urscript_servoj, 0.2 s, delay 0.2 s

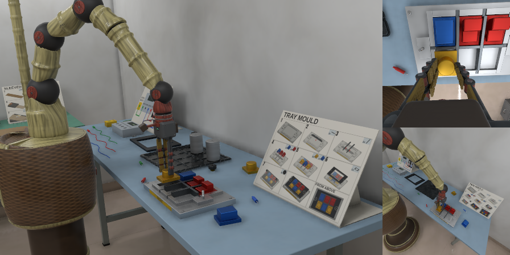R joints 47 19 36 89 0 36 -52, 411 -409 897, -1 0 -100, 10 -100 0, 40. Torso joints 252. Base. Camera -10 -1777 1376, 35 91 -23, 93 -37 -7
servoj([0.8197, 0.3324, 0.6302, 1.5564, -0.0070, 0.6215, -0.9100])
rq_move(177)
set_torso([0.252])
set_base([0.000, 0.000, 0.0000])

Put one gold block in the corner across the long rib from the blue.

servoj([0.8234, 0.3448, 0.6287, 1.5479, 0.0044, 0.6312, -0.9143])
rq_move(196)
set_base([0.000, 0.000, 0.0001])
